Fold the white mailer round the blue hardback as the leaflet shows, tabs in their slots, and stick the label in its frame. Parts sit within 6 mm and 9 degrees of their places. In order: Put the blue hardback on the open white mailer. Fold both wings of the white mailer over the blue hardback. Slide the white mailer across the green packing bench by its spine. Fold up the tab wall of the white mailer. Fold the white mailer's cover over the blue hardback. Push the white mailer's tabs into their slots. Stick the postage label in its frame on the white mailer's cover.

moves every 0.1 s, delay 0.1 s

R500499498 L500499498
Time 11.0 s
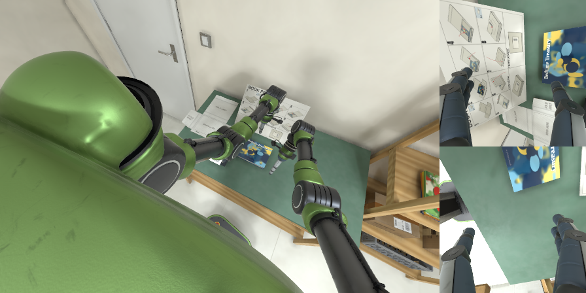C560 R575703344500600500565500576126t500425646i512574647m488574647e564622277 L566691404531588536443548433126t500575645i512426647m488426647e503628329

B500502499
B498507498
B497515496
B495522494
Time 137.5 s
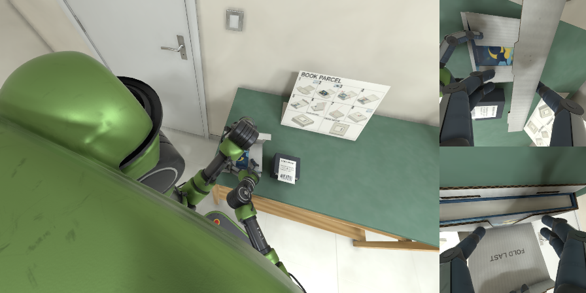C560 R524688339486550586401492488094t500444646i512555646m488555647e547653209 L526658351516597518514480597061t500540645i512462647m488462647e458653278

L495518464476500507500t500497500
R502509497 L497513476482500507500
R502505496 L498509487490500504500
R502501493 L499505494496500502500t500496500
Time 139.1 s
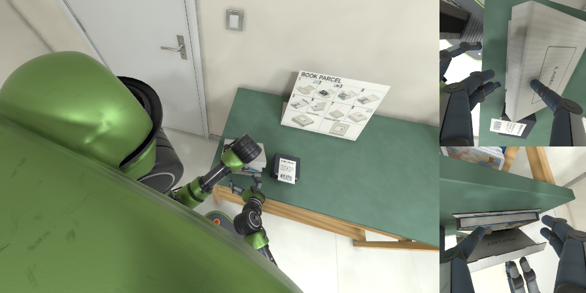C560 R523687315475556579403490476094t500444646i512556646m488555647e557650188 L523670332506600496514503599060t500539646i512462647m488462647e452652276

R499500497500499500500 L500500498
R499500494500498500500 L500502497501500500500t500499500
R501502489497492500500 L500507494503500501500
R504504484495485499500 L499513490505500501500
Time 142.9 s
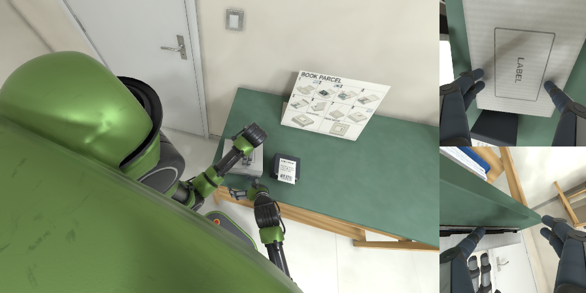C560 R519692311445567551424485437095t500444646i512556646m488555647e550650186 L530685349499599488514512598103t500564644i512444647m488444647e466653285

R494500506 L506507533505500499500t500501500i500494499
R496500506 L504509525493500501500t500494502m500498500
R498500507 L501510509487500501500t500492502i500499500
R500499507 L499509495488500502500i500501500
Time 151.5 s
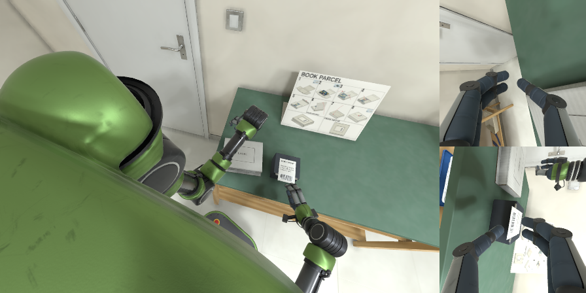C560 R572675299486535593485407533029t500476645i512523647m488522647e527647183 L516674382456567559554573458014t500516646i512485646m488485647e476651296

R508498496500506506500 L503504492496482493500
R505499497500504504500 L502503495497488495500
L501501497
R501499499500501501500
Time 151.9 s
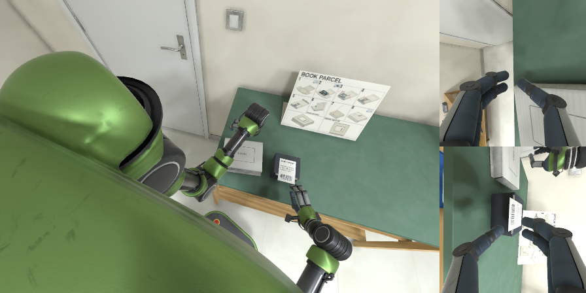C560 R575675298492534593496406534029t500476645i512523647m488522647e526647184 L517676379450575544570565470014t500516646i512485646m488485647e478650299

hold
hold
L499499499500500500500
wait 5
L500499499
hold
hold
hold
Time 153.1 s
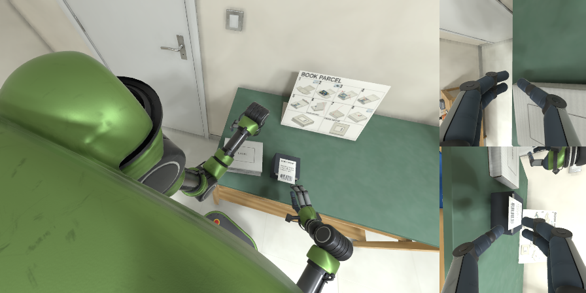C560 R575674298492534594497406534029t500476645i512523647m488522647e526647185 L517676378450575542571564471014t500516646i512485646m488485647e478650299

R499508510t500502500i500498500m500499500
R498516521t500503499i500497499m500497499
R498518527t500503500i500497500m500496500
R498513526t500504500i500496500m500495500
R498507522i500496500m500496500
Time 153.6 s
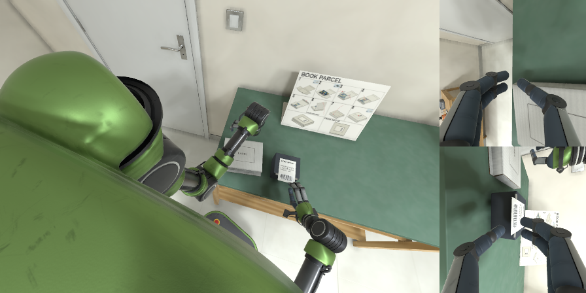C560 R575679304492534594497406534025t500479645i512520646m488520646e530649187 L517676378450575542571564471014t500516646i512485646m488485647e478650299

R498503519t500504500i500496500m500495500
R498501512t500504500i500496500m500495500
Rt500504500i500496500m500495500
R499500501t500504500i500496500m500495500
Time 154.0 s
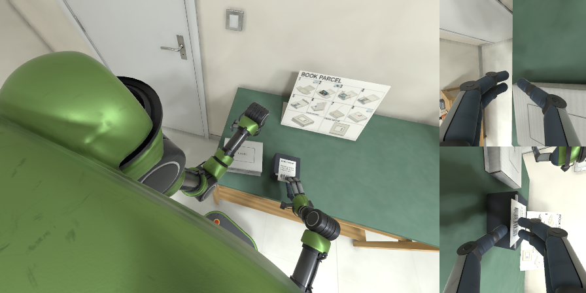C560 R575680311492534594497406534016t500483645i512516646m488515647e535650190 L517676378450575542571564471014t500516646i512485646m488485647e478650299

Rt500504500i500496500m500495500
Rt500504500i500496500m500495500
Rt500504500i500496500m500495500
Rt500504500i500496500m500498500
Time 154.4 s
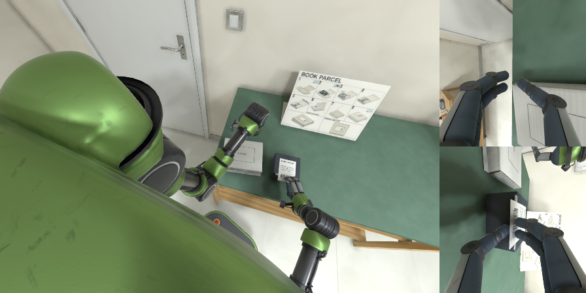C560 R575681311492534594497406534006t500488645i512512646m488510647e535650191 L517676378450575542571564471014t500516646i512485646m488485647e478650299

Rt500504500i500496500m500500499
Rt500504500i500496500m500500499
Rt500501500i500499500m500497499
Rt500505497i500496498m500493498
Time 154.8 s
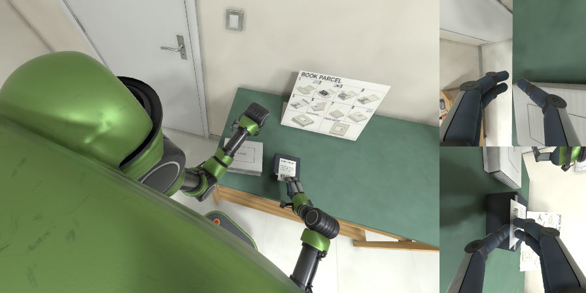C560 R575681311492534594497406534000t500491646i512509647m488509647e535650191 L517676378450575542571564471014t500516646i512485646m488485647e478650299

Rt500509495i500492496m500490497
Rt500512494i500490496m500489496
R499499499i500491496m500490496
R500494498
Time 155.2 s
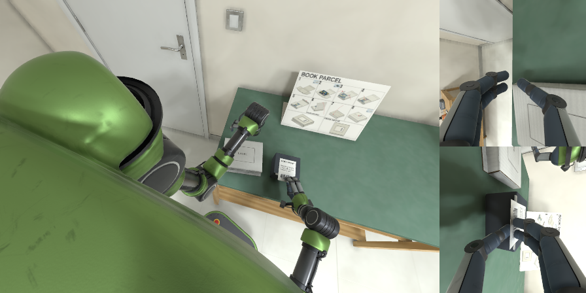C560 R575680311492534594497406534000t500492645i512508646m488507646e535650191 L517676378450575542571564471014t500516646i512485646m488485647e478650299

R500487497t500510495 L499499499501501499500
R500477495 L497500496503509496500
R499469494i500491496 L495501492506518493500
R497466496500497500500t500507497 L494500489506522493500
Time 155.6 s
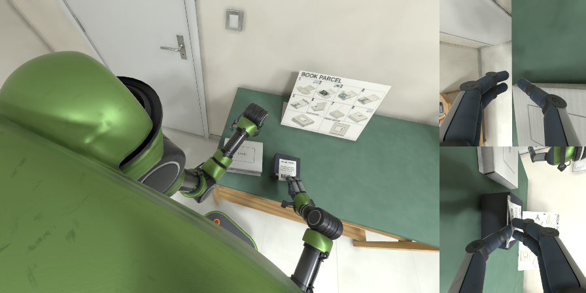C560 R574676310492535593497406534000t500495643i512506646m488504646e535650190 L517676378454576546571563468014t500516646i512485646m488485647e476651297

R494468502500493500500 L493497490506520495500
R489477511500486500500t500504498i500495498m500495498 L493496490505520497500
R484487520500478500500t500503499i500497499m500497499 L492496489505521498500
R480495525500473500500 L491496487505523499500
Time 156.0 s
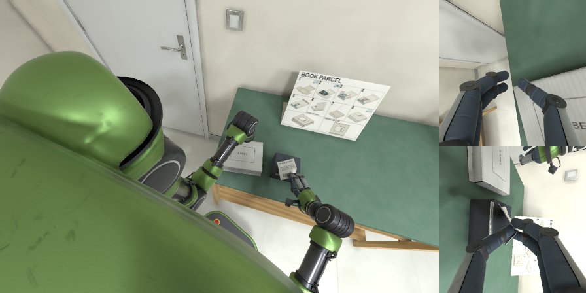C560 R572666312483535592494406534000t500495643i512505645m488504645e537651194 L515675375473574561565561455014t500516646i512485646m488485647e468653289

R477497526500471500500m500496498 L489495484505523500500
R476497526500471500500 L488495482504523502500
R476497526500471500500 L487496481502523503500
R477498527500471500500 L487498480501524505500
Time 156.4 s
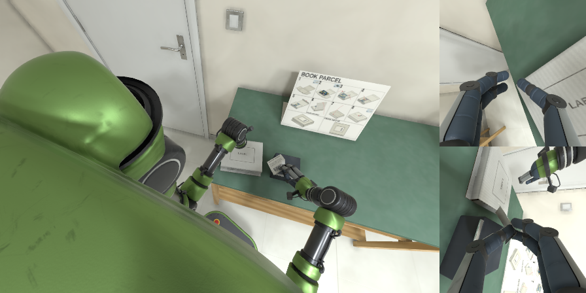C560 R564665321453535581483406530000t500495644i512505646m488504645e545653207 L512674370491571570551564442014t500516646i512485646m488485647e460653278

R477498528500471500500 L487500479500524506500
R478499527500471500500 L487502478498523506500
R477500527500471500500i500496498 L487503476497523507500
R478501526499472499500 L486505476496522507500
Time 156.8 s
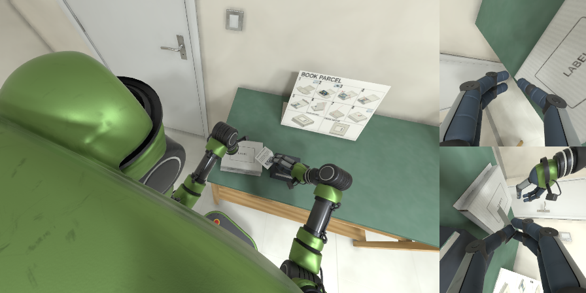C560 R555665330428535560473406522000t500495644i512505646m488504645e553652224 L508674363506571570528566430014t500516646i512485646m488485647e454652270

R477503526497472498500 L487505476496521507500
R477505526496472497500t500505498i500495498m500495498 L491504483496515505500
R477506526495472496500t500506497i500494497m500494497
R478508526495472495500t500507497m500493497
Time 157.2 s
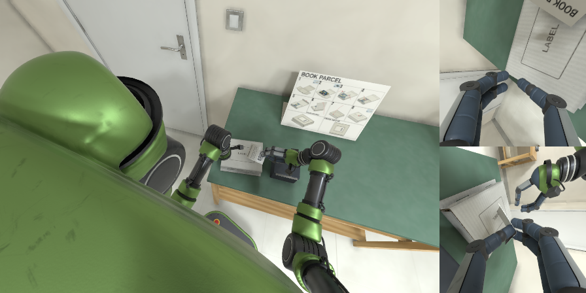C560 R547666339413538531465407515000t500495644i512505645m488504645e559646242 L505676356516575564506564423014t500516646i512485646m488485647e451651264

R478508526495472495500i500493497m500492496 L499500499
R478509525495472495500
R478509524495473496500
R482512520496477495500
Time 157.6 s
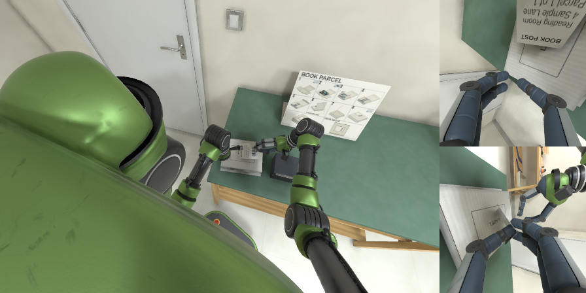C560 R539670347410543498457410507000t500495643i512505645m488504645e561635263 L505676355516576563505564423014t500516646i512485646m488485647e451651264

R487515515497483495500
R494521507498490494500
R500525501499495494500
R504525498500499493500
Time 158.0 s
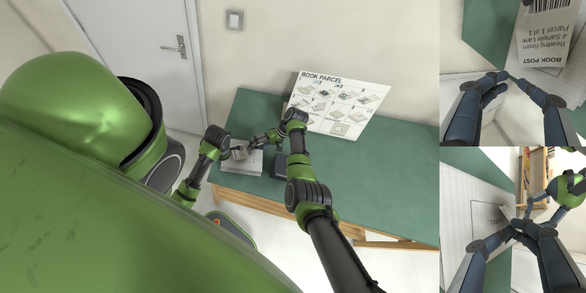C560 R535676352415547479451413501000t500495643i512505645m488504645e559621279 L505676355516576563506563423014t500516646i512485646m488485647e452651263

R504521497500500492500
R503517498501500490500
R502513498500500489500
R501509499
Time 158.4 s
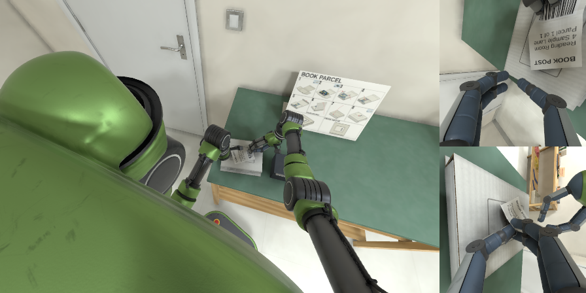C560 R537683352420555478443418501000t500495643i512505645m488504645e558620280 L504676355516576563506564423014t500516646i512485646m488485647e451651264

R500504499500501495500
Rm500490495
Rm500489495
R499503498500500500500
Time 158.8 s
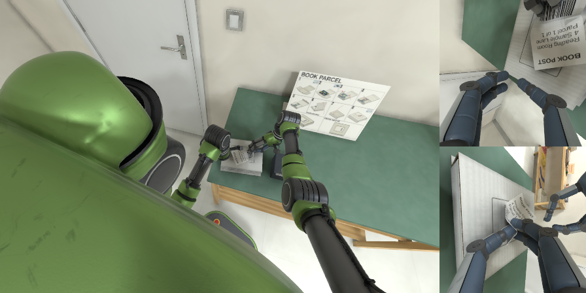C560 R537684352423560479438421501000t500496643i512505645m488506646e557621280 L505676355516575564506564423014t500516646i512485646m488485647e452651264

hold
Rt500505498
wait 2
R499497498
R498491498
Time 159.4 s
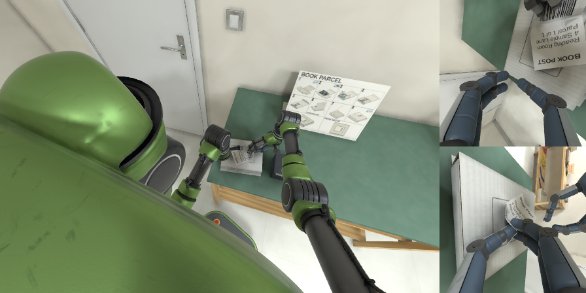C560 R537684352423560479439421501000t500496643i512505645m488505646e557621280 L505676355516575563506564423014t500516646i512485646m488485647e452651264

R498485498500500503500
R498481499500500506500
R499479499500500510500
R499480499500500512500
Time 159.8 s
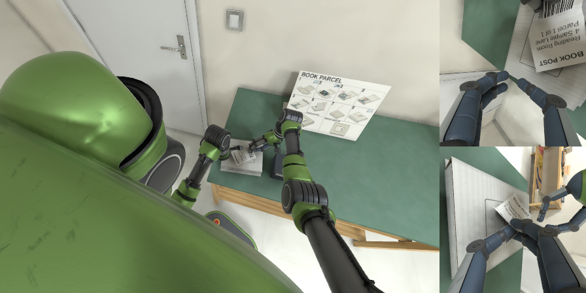C560 R536680352421557479442419501000t500496644i512504645m488503645e557622279 L505676355516576563506563423014t500516646i512485646m488485647e452651264

R500484499500500511500
R500489499500500508500
R499494498500500505500
R499496498
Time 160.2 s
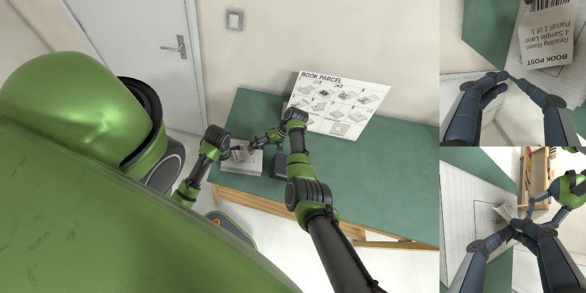C560 R536675352415547478451413501000t500496644i512504645m488503645e559621280 L504676355516576563506563423014t500516646i512485646m488485647e451651264

hold
hold
hold
hold
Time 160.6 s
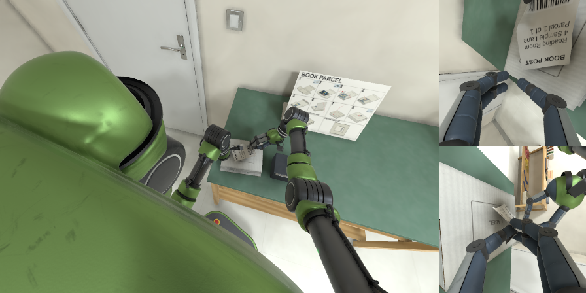C560 R536674352414546479453412501000t500496644i512504645m488503645e560621280 L505676355516576563506563423014t500516646i512485646m488485647e451651264

hold
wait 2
R500499498t500506497i500495498
hold
hold
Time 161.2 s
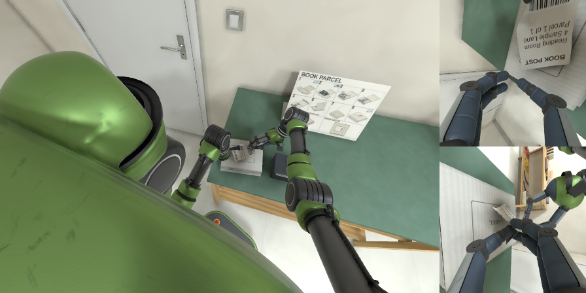C560 R536674352414546479453412501000t500496644i512504645m488503645e560621280 L505676355516576563506563423014t500516646i512485646m488485647e451651264

R501499498
hold
hold
R500496498497503501500
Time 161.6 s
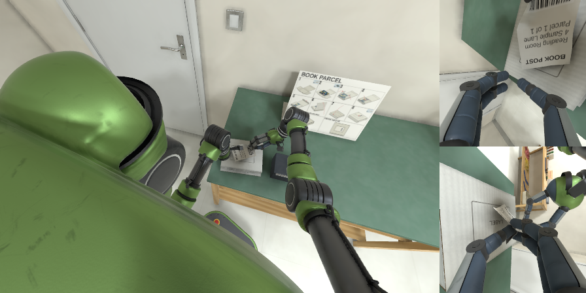C560 R536674351414546479453412501000t500495644i512504645m488503645e560621279 L505676355516576563506563423014t500516646i512485646m488485647e451651264

R499493498494506501500
R499492498491509501500
R499494498490511500500
R500498498490512500500
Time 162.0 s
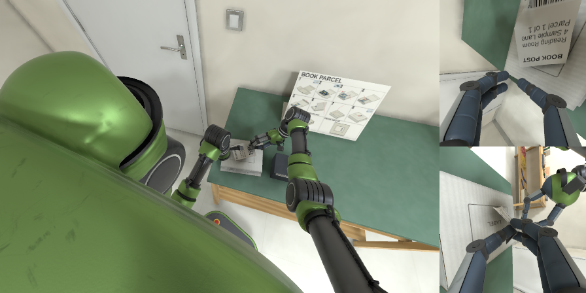C560 R536673351412544481454412509000t500495644i512504645m488503645e560621279 L505676355516576563506563423014t500516646i512485646m488485647e451651264

R500501497490512501500
R499502497489512501500
R499503497489512501500
R499503498489512501500
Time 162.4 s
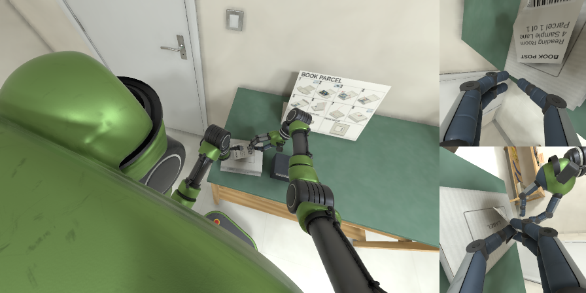C560 R536673351410542488457414526000t500495644i512504645m488503645e561622278 L504676355516576563506563423014t500516646i512485646m488485647e451651264

R500503498489512500500
R500503498490511500500
R499503498491510500500
R499502498493507501500
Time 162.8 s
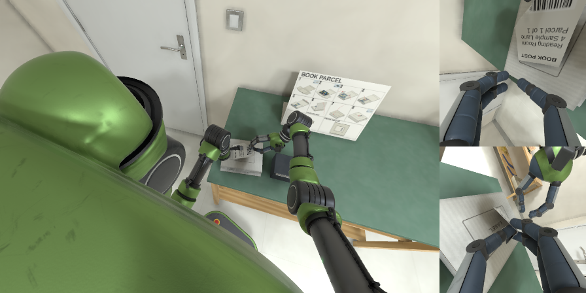C560 R535674351409540496462418543000t500495644i512504645m488503645e561622278 L504676355516576563506563423014t500516646i512485646m488485647e451651264

R500501498496504501500
hold
R500499499500501500500
hold
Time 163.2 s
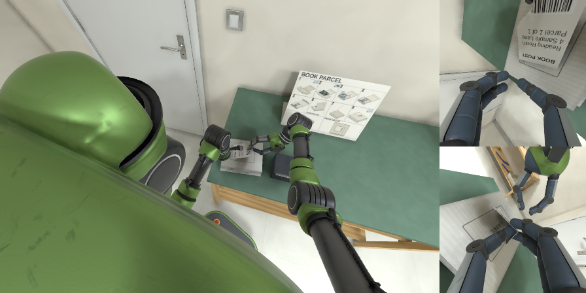C560 R535674351408539499466421551000t500495644i512504645m488503645e562623277 L504676355516576563506563423014t500516646i512485646m488485647e451651264

hold
hold
R498498499
R497497499
R495497499
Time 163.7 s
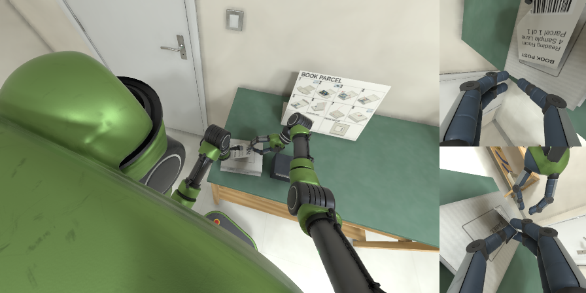C560 R535674351408540500466421551000t500495644i512504645m488503645e562623277 L504676355516576563506563423014t500516646i512485646m488485647e451651264

R494499499
R495502499
R497505499
R500506499500500499500
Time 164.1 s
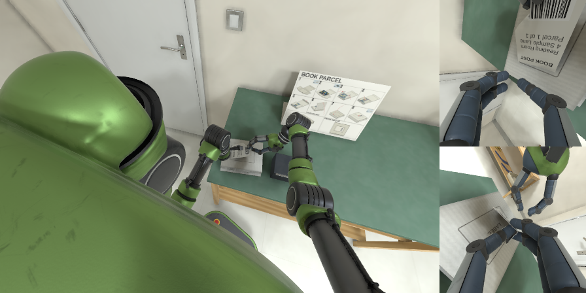C560 R533674351408540500466421551000t500495644i512504645m488503645e561623277 L505676355516576563506563423014t500516646i512485646m488485647e451651264

R502507499500500498500
R503507498500500497500
R503507498500500497500
R502505498
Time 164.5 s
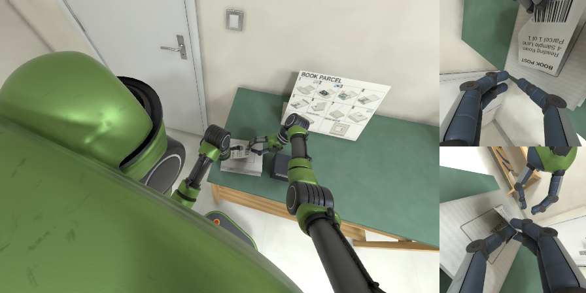C560 R534677351409541500465422551000t500495644i512504645m488503645e561623277 L504676355516576563506563423014t500516646i512485646m488485647e451651264

R502503498
R501501499
hold
hold
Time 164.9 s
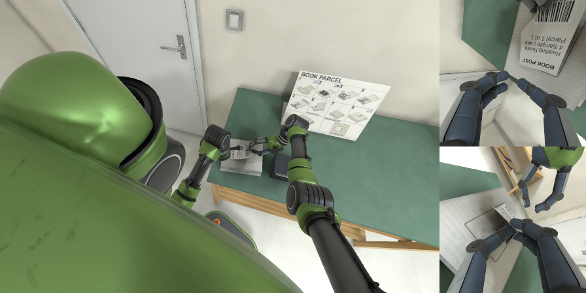C560 R534679351410543500463422551000t500495644i512504645m488503645e561623278 L505676355516576563506563423014t500516646i512485646m488485647e451651264

hold
hold
L509503498
L518506497
L524509497
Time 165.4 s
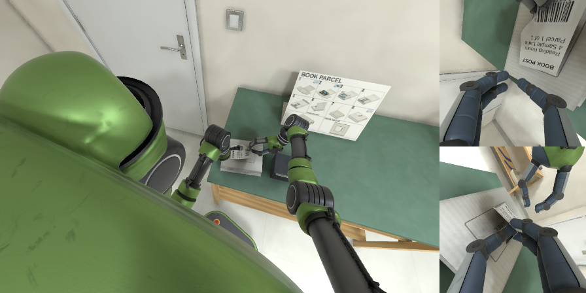C560 R534679351410543500463422551000t500495644i512504645m488503645e561622278 L505676355516576563506563423014t500516646i512485646m488485647e451651264

L524510497
L518511497
L512512497
L506512498
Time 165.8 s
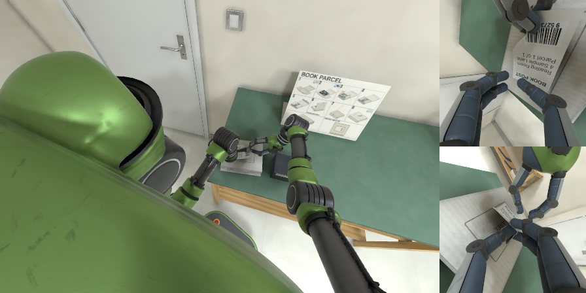C560 R534679351410543500463422551000t500495644i512504645m488503645e561622278 L513680354516576564506564423014t500516646i512485646m488485647e451651268

L503511498500500500500
R500500498 L501509499
L500509498
L500508499
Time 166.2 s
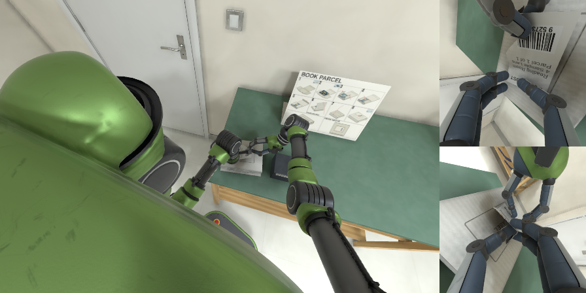C560 R534679351410543500463422551000t500495644i512504645m488503645e561622278 L515684354516575564506564423014t500516646i512485646m488485647e451651268

R500500499 L500507499
L500506499t500504501
hold
Lt500507502
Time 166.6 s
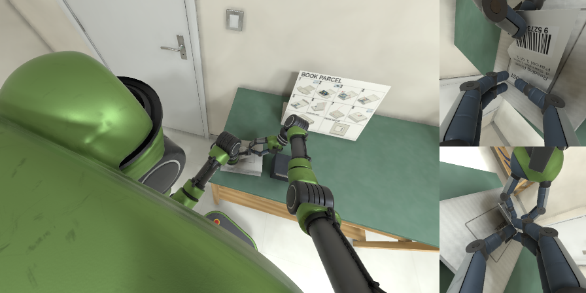C560 R534679351410543500463422551000t500495644i512505646m488502645e561622278 L515686354516575564506564423009t500511644i512485646m488485647e451651267

Lt500509503
Lt500510504
Lt500511504
Lt500512504
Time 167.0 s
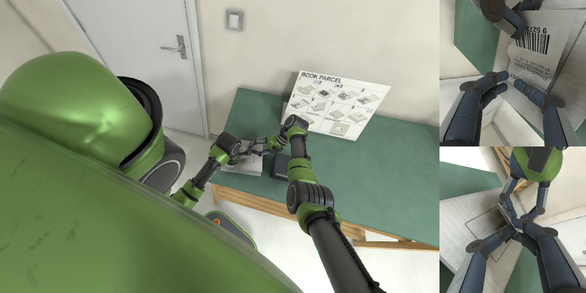C560 R534679351410543500463422551000t500495644i512505646m488502644e561622278 L515686354516575564506564423009t500511643i512485646m488485647e451651267

Lt500513504
Lt500514505
Lt500515505
Lt500516505
Rt500505498i500495498m500495498 Lt500517505
Rt500502499i500498499m500498499 Lt500517505
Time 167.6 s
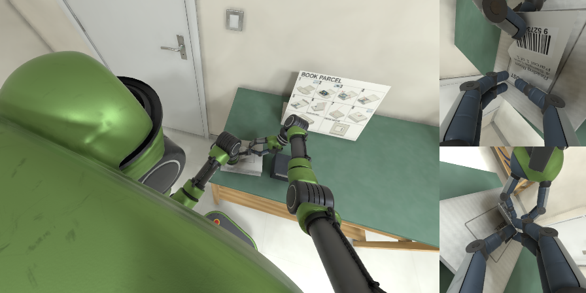C560 R534679352410543500463422551000t500495644i512505646m488502644e561622278 L515686354516575564506564423010t500512644i512485646m488485647e451651268

Rt500499500i500501500m500501500 Lt500518505
Rt500498500i500502500m500502500 Lt500519505
Rt500497500i500504500m500504500 Lt500519505
Rt500496500i500505500m500505500 Lt500520505
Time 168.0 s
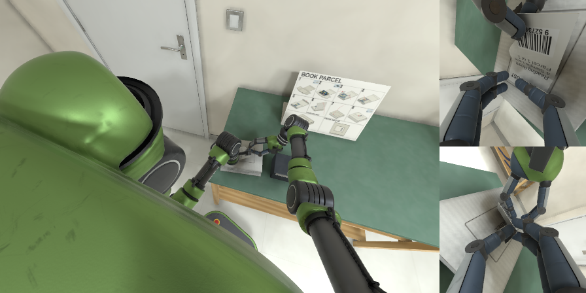C560 R534679352410543500463422551000t500493644i512507646m488503645e561622278 L515686355516575564506564423011t500513645i512485646m488485647e451651268

Rt500493500i500506500m500508501
Rt500492501m500507502 Lt500521504
Rt500492501m500506501 Lt500522504
Rt500494501i500502501m500504501
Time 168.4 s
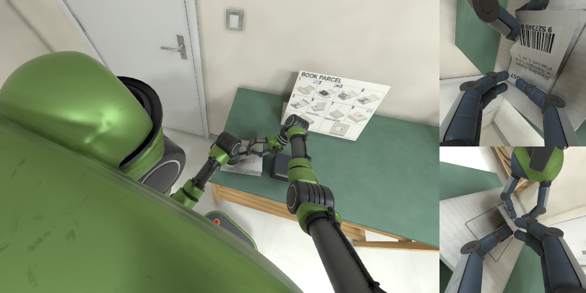C560 R535679352410543500463422551007t500487644i512512646m488510645e561622278 L515685355516575564506564423011t500513645i512485646m488485647e451651268

Lt500522505
Lt500522505
Rt500499501 Lt500523505
R502499499t500500501
